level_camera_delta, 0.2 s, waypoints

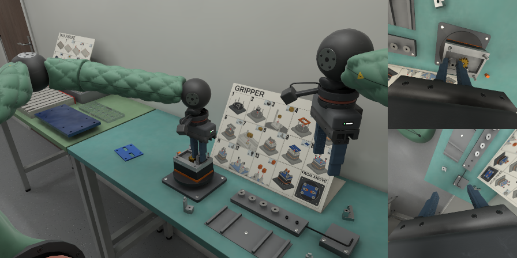R 249 353 527, 0 100 0, 0 0 100, 68. L -11 524 828, 0 100 0, -73 0 69, 21. Camera 1487, -2 46 89, 100 5 0

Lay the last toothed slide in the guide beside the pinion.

R522533518500506500462 L500487500500500500505
